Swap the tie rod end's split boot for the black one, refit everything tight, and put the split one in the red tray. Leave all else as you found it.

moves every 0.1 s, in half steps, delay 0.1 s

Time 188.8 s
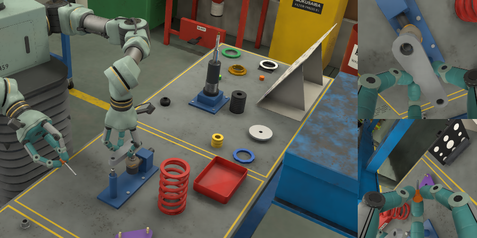C535 R437685465572544447452588507008t500488646i511506646m489506646e347702469 L471706506500600500586500448022t500530647i509490642m491490642e472649577

L456468526t500480492i510509501m491509501e508494512
L427498545i508510500m493510500e519514522
L406526556t500478491i505511499m495512499
L402542559t500475489i502513498m499514497
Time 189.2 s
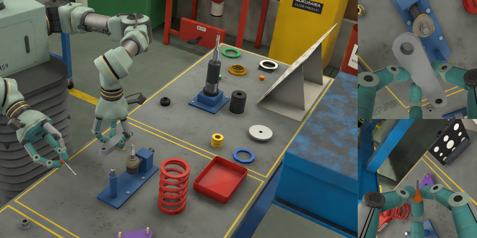C535 R437685465573544447452588507008t500488646i511506646m489506646e347702469 L462702510500600500586500448026t500530647i513489643m487490643e474646579

L414562551i501514497m499515496
L433584541m499515497
L458606525i503514498m498514497
L480614514
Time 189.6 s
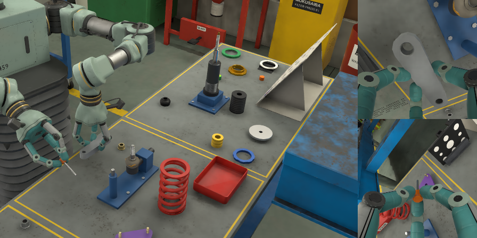C535 R437685465573544447452588507008t500488646i511506646m489506646e347702469 L446718519500600500586500448026t500530647i513490643m487490643e477658582

L493608506
L499592504500500500500
L499568504
L499546504
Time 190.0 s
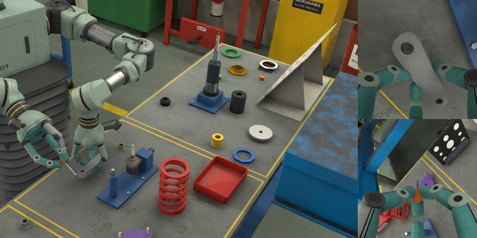C535 R438685465572544447452588507008t500488646i511506646m489506646e347702469 L445736519500600500586500449026t500530647i513490643m488490643e477671582

L499530504t500476489i503513498m497513498
L499522502
hold
hold
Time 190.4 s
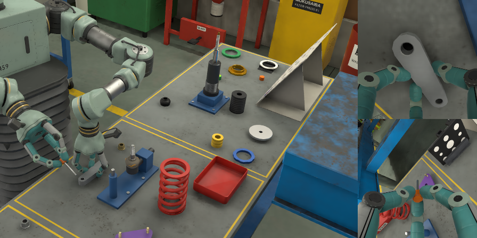C535 R438685465573544447452588507008t500488646i511506646m489506646e347702469 L445742520500600500586500448026t500530647i513490643m487490643e476674582

Lt500475489m498514497
L501498503t500474488i502514497
hold
L501500503t500480492i499507498m501508498
Lt500493498i500503500m500504500
Lt500501500i501500500m499500500
Lt500502500i503500500m498500500
Lt500503499i504499500m496499500
Lt500504500i505499501m495499501
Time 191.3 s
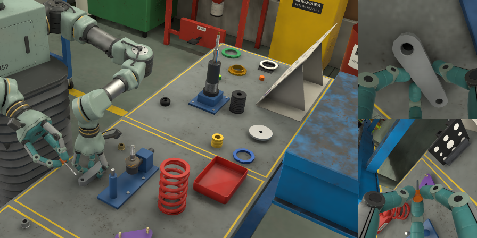C535 R437685465573544447452588507008t500488646i511506646m489506646e347702469 L445742520500600500586500448029t500533647i513488643m487488643e476674582

Rt500511494m518491488 L499492502t500508500i516494503m484493503
L499466502t500505500i520493503m480492503
L499432502t500501500i516494503m485494503
L499402502i506498501m494498501
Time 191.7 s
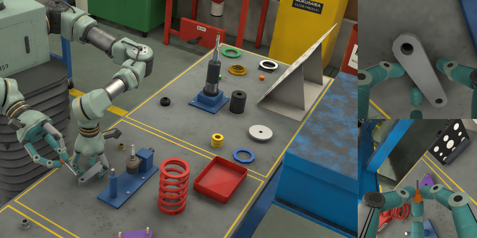C535 R438685465572544447452588507008t500488646i511506646m489506646e347702469 L445739519500600500586500449056t500539647i530482646m471482646e477671582

L499384504
L499376504
L504376501
L527392497500496500500
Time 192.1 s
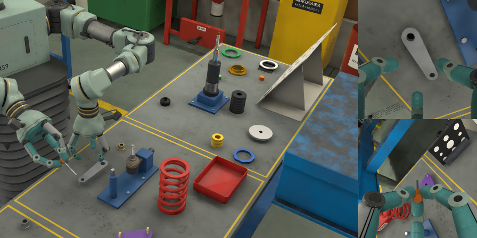C535 R437685465573544447452588507008t500488646i511506646m489506646e347702469 L445721520500600500586500449059t500538647i533481646m468481646e477660582

L557410490500492500500
L591436486500486500500
L612458481502482501500
L623480481500478500500
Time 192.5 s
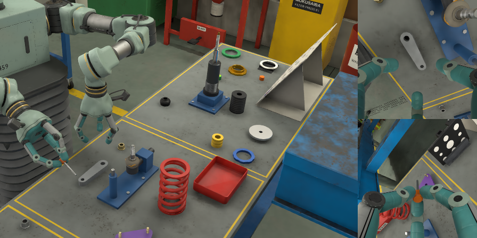C535 R437685465573544447452588507008t500488646i511506646m489506646e347702469 L454704518500600500588500452059t500537647i533481646m468481646e477648584

L619500479500480500500
L589542485498486499500e501538487
L554580493
L522598500
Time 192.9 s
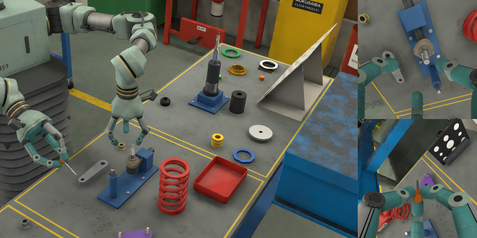C535 R438685465572544447452588507008t500488646i511506646m489506646e347702469 L475704514499600500593501463059t500537647i533481646m468481646e477648585

L508586501
L499564502
L497546503
L497526503
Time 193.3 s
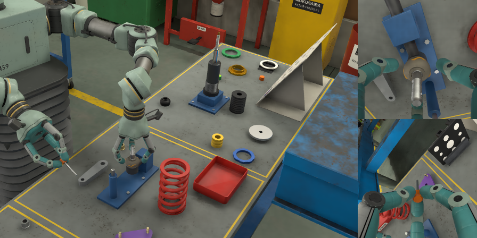C535 R438685465572544447452588507008t500488646i511506646m489506646e347702469 L478720514500600500593500464059t500537647i533481646m468481646e479659584

L499510502
hold
hold
hold
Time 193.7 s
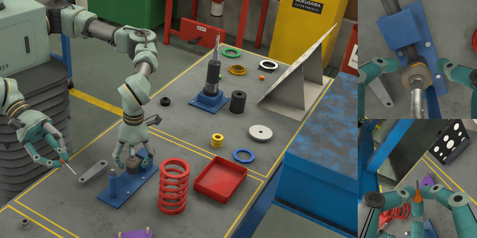C535 R438685465572544447452588507008t500488646i511506646m489506646e347702469 L478724514500600500593500464059t500537647i533481646m468481646e479661584

hold
hold
L497496503
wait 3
Lt500495499i497502500m503502500
Lt500494499i496502500m504503500
Lt500494500i496502500
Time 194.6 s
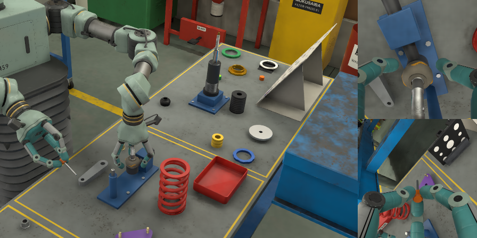C535 R438685465572544447452588507008t500488646i511506646m489506646e347702469 L478724514500600500593500464055t500535647i531482646m469482646e479661584

Lt500496500i496502500m504502500
Lt500496500i496502500m504502500
Lt500495500i496502500m504502500
Lt500495500i496502500m504502500
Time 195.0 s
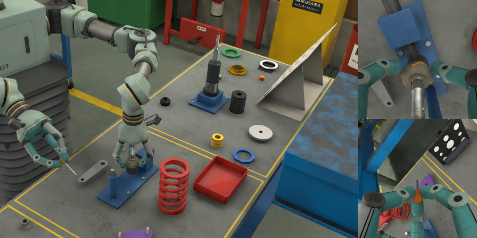C535 R438685465572544447452588507008t500488646i511506646m489506646e347702469 L478724514500600500593500464045t500530646i527484646m473484646e479661584

Lt500498500i496502500m504502500
Lt500501500i496502500m504502500
Rm519492489 Lt500497499i498502499m502502499
Lt500491497i493505497m507505497
Lt500487495i487507494m513507494
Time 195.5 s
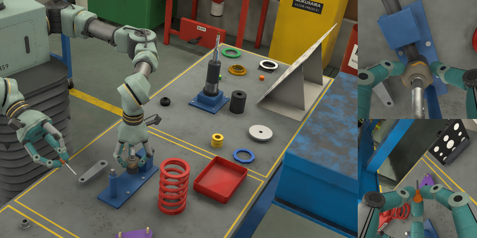C535 R437685465573544447452588507008t500489646i511506646m489506646e347702469 L478724514500600500593500464039t500528647i524486647m476487647e479661584

L499494502t500486495i486508494m514508494
L499478502m514508494
L499458502
L499444504t500488496
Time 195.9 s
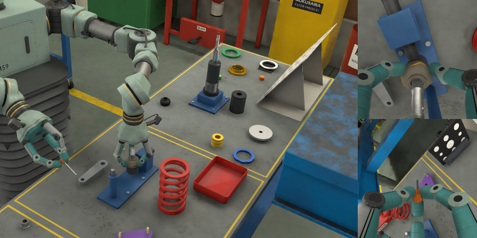C535 R438685465572544447452588507008t500489646i511506646m489506646e347702469 L478723513500600500593500464036t500526646i523486646m477487646e479660584

L499440504i486509494
L499442504
L499442502
L499442502
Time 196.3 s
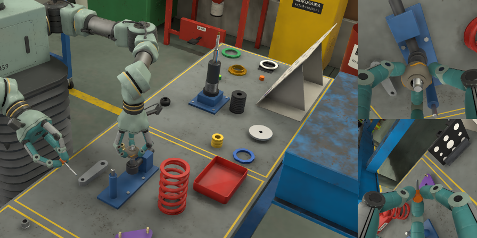C535 R437685465573544447452588507008t500489646i511506646m489506646e347702469 L478712514500600500593500464036t500525646i523486646m477486646e478652585

L501442503
L516448502500500496500
L535460503497500492500
L567484504490500486500
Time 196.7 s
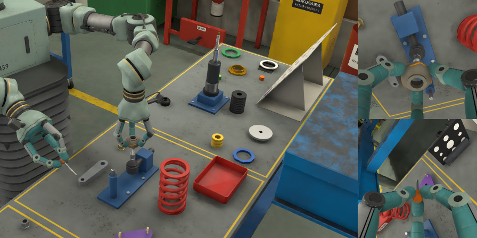C535 R437685465572544447452588507008t500489646i511506646m489506646e347702469 L480702513501600500593499464036t500525646i523486646m477486646e477646585

L594506506484502481500
L611520506481502478500
L616526506481502476500
L614530505481502476500
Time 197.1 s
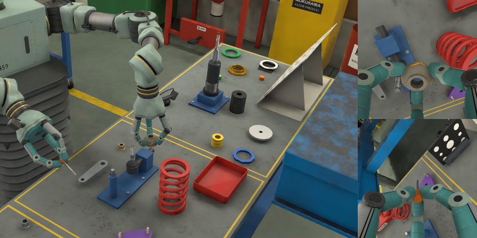C535 R437685465573544447452588507008t500489646i511506646m489506646e347702469 L494703514511599492592487464036t500525646i523486646m477486646e480648589

L611532506481502476500
L609536505483502478500
L609540505484502479500
L607546505486502480500
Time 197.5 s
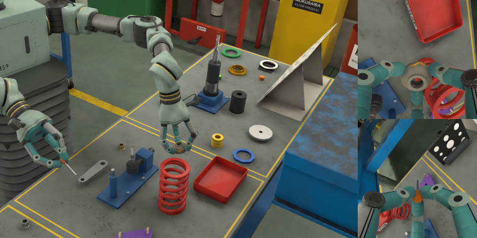C535 R438685465572544447452588507008t500489646i511506646m489506646e347702469 L516709514525595481589470465036t500525646i523486646m477487646e483654594

L606550504486500480500
L604552503486500482500
L599550504486500482500
L588544504487502484500
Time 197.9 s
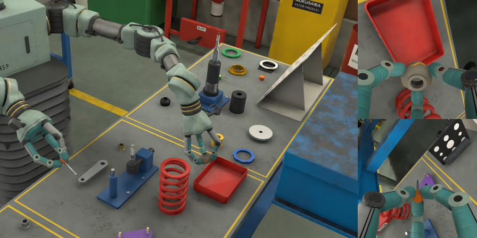C535 R438685465572544447452588507008t500489646i511506646m489506646e347702469 L538719515537589472584456468036t500525646i523486646m477487646e483665593

L572536502489502485500
L542522501
hold
L499498502
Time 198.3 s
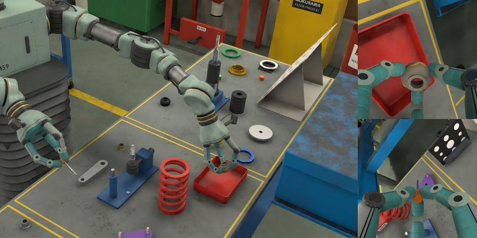C535 R438685465572544447452588507008t500489646i511506646m489506646e347702469 L551726515543584467580448470036t500525646i523486646m477487646e480670589

hold
hold
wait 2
L492496503
hold
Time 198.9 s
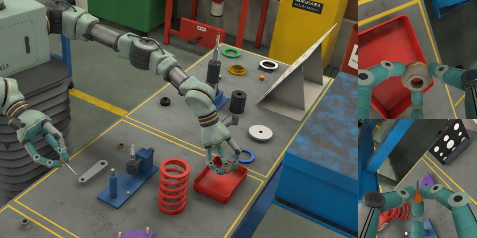C535 R438685465572544447452588507008t500489646i511506646m489506646e347702469 L551726515543584467579447470036t500525646i523486646m477487646e481670589

hold
hold
L493518506
L492540505
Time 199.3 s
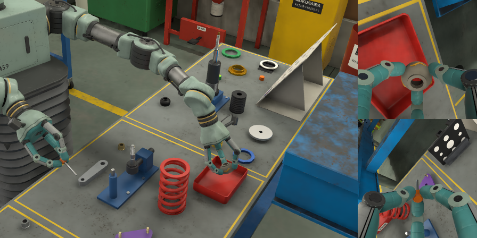C535 R438685465572544447452588507008t500489646i511506646m489506646e347702469 L551726515543584467579447470036t500525646i523486646m477487646e481671589

L491554507i487510494m514509494
L492548505
L493536506
L493526506
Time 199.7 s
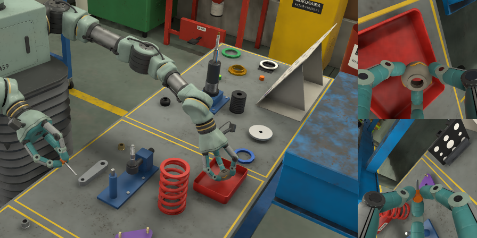C535 R438685465572544447452588507008t500489646i511506646m489506646e347702469 L550735515543584467580447470036t500526647i523487646m478487646e480676589

L496512505
hold
L495498502
hold
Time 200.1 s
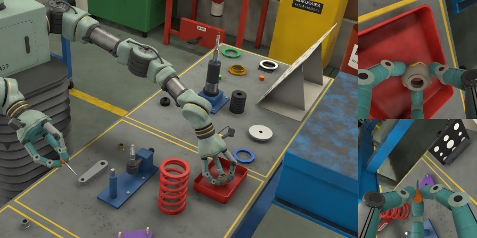C535 R438685465572544447452588507008t500489646i511506646m489506646e347702469 L550738515543584467580447470036t500526647i523487646m478487646e479677589

hold
Lt500491497i490507496m510507496
L496492505500498500500t500497499i496502499m503502499
L493472508t500501500i501500500m499500500
L488446510t500502500i502499500m498499500
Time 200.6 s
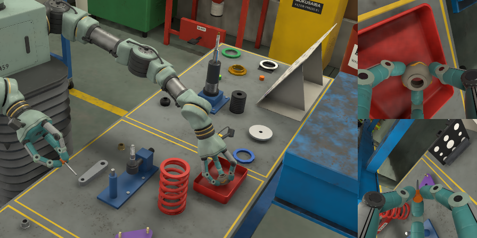C535 R438685465572544447452588507008t500489646i511506646m489506646e347702469 L550738515543584467580447470037t500526647i524487646m477487646e479677589

L482428519t500503500i503499500m498498500
L479426528t500504500i503498500m497498500
L473438554502498501500t500512500i510494500m490494500
L464448576504498501500t500514500i511493500m488493500e535472595
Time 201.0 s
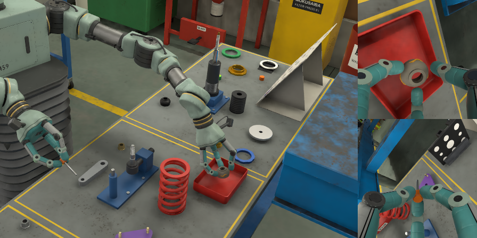C535 R438685465573544447452588507008t500489646i511506646m489506646e347702469 L547726518544584467580447471046t500531647i527485646m474484646e486669601

L458456598506498500500m490495500e532474613
L453458606506496500500i505497500e525476608
Ri480493489 L454458609506496502500e518474605
Re501500503 L452458608506496502500e510468602
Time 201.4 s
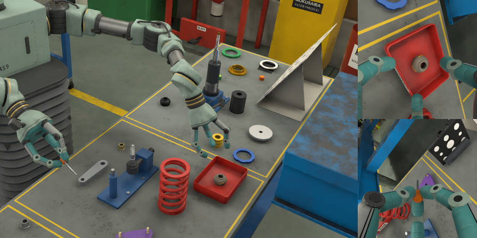C535 R438685465572544447452588507008t500489646i511506646m489506646e347702469 L541719533545585471580448470069t500543647i537479646m463479646e490666617

L453464611507496503500e504474602
L453466611507496503500e498476600
L453470613507496503500e493480598
L451478612507496503500e488480594
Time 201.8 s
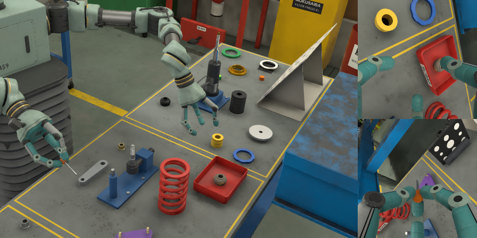C535 R438685465572544447452588507008t500489646i511507646m489507646e346701470 L531712556545586475581450471071t500544647i538478646m463479646e490659642

L450488614509498505500
L453494613509498510500
L455502613511498515500
L455508613511500521500
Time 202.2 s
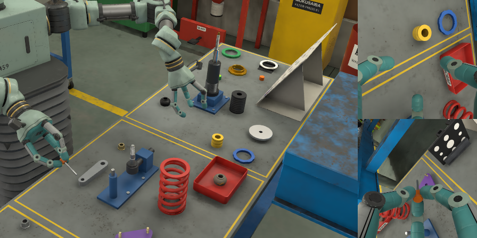C535 R438685465572544447452588507008t500489646i510507646m489507646e347702469 L523710574543588479583453470071t500544647i538478646m463479646e488658656

L453518613512500524500
L453522611512500526500
L454528609512500524500
L455532607510500523500
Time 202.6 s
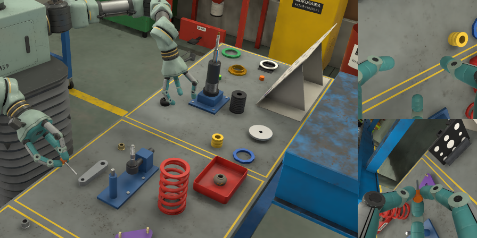C535 R438685465572544447452588507008t500489646i510507646m489507646e347702469 L514713594531594486588466468071t500544647i538478646m463479646e481658672

L456536605510500523500
L456538605510500523500
L458542604512500524500
L458546598512500524500
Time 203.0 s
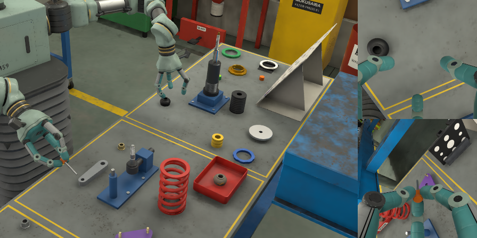C535 R438685465572544447452588507008t500489646i510507646m489507646e347702469 L505721616515599492593484466071t500544647i538478646m463479646e471661688

L468556571511500521500
L481560544510500519500
L491544518508500512500
L495522507
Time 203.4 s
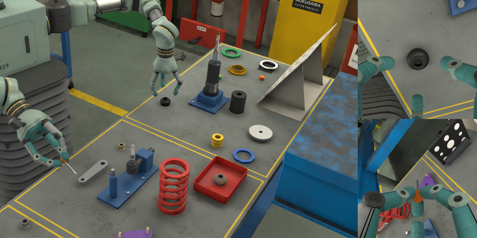C535 R438685465572544447452588507008t500489646i510507646m489507646e347702469 L500732629501600499594499465071t500544647i538478646m463479646e468663692

L497502501
hold
hold
hold
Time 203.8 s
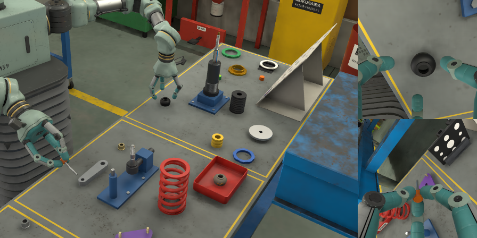C535 R438685465572544447452588507008t500489646i510507646m489507646e347702469 L499734629500600500594500465071t500544647i538478646m463479646e468663691

hold
L499496497
L500496496
L500496496
hold
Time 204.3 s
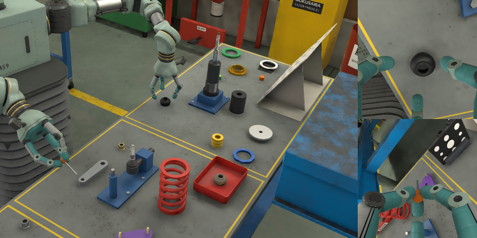C535 R438685465572544447452588507008t500489646i510507646m489507646e347702469 L500733629500600500594500465071t500544647i538478646m463479646e469663691

hold
L506518496t500498500i499501500m501501500
L512538492t500494500i496502500m504502500
L509544493
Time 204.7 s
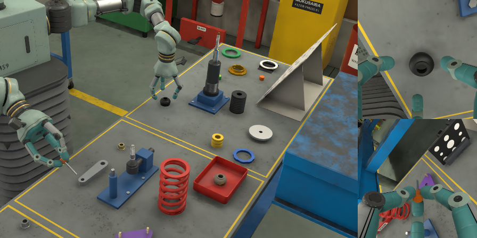C535 R438685465572544447452588507008t500489646i510507646m489507646e347702469 L500734628500600500594500465070t500543647i538478646m463479646e469663691

L503532497t500494499i496502500m504502500
Ri481492488 L498516499t500494500i496503500m504502500
Lt500495500i496503500m504502500
Lt500495500i496503500m504502500
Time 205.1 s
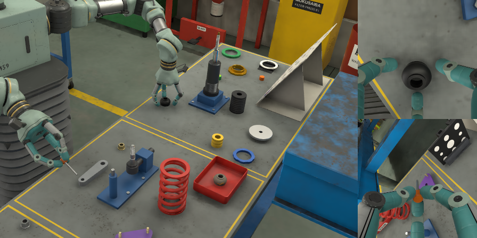C535 R438685465572544447452588507008t500489646i511507646m489506646e347702469 L502741628500600500594500465057t500535647i533481647m468481647e471664688

Lt500495500i496502500m504503500
Lt500495500i496502500m504503500
Lt500495500i496502500m504502500
Lt500495500i496502500m504502500
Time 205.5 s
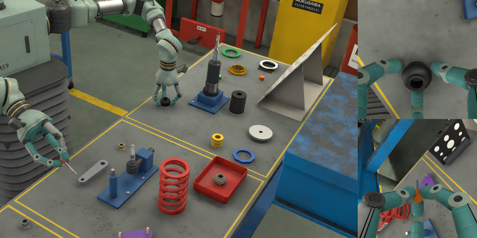C535 R438685465572544447452588507008t500489646i510507646m489506646e347702469 L502741627500600500594500465047t500529647i528484647m472484646e471664688

L497496501t500495500i496502500m504502500
Lt500495500i496502500m504502500
Lt500499500i499500500m501500500
Lt500495498i494504498m506504498
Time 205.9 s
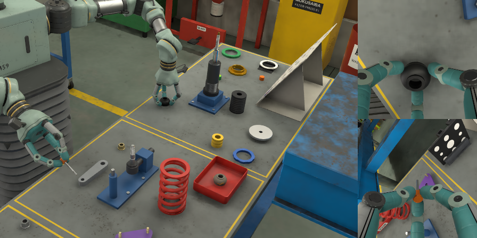C535 R438685465572544447452588507008t500489646i510507646m489506646e347702469 L502741628500600500594500465039t500525647i525485647m475485647e471664688

L498482499t500490496i488507495m512507495
L498454499t500487495i484510493m516509493
L497428492t500488495m515509493
L494416483499500497500
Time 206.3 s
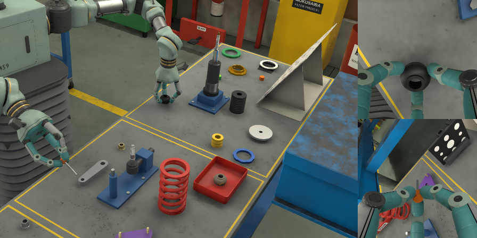C535 R438685465572544447452588507008t500489646i510507646m489506646e347702469 L502735627500600500594500465036t500523647i524486646m477486646e470663689

L488420459494500493500
L481430431490500486500e521484474
Re499500502 L476442405486500480500e530482460
L471448390485500477500
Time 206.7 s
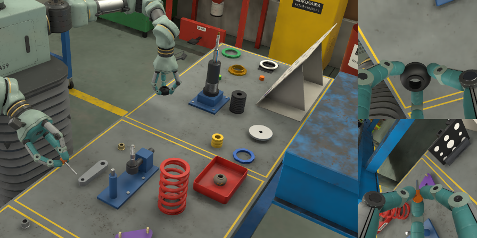C535 R438685465572544447452588507008t500489646i510507646m489506646e347702469 L500723619506600496594493465036t500523647i524486646m477486646e471662688

L470454388485500477500
L470454388484500479500
L472456389484502479500
L471458386483502476500
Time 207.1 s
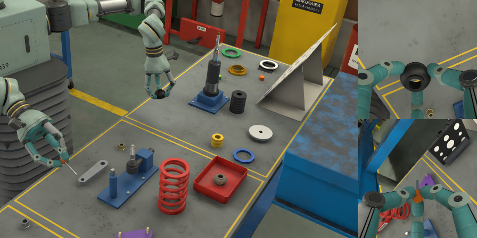C535 R438685465572544447452588507008t500489646i510507646m489506646e346702469 L496715598520597487591477467036t500523647i524486646m477486646e478659677

L471460386483500476500e540480400
L470462383483500476500
L471464384489500485500
L472466382497502497500
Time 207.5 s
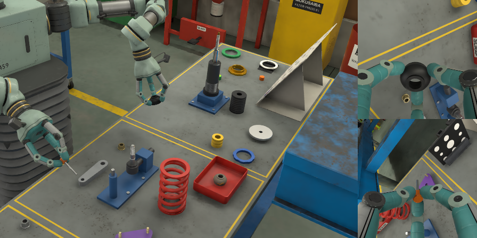C535 R438685465572544447452588507008t500489646i510507646m489506646e347701469 L491708574535591477586460470036t500523647i524486646m477486646e488655655

L475466381505500508500
L473468380513500518500
L473470380515500523500
L474474379515502523500
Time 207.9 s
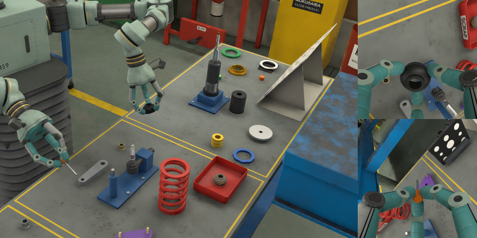C535 R438685465572544447452588507008t500489646i510507646m489506646e346701469 L487703555528594482589467468036t500523647i524486646m477486646e490651636

L475476379515502523500
L475478379515500523500
L475478381515500523500
L475480381515500523500
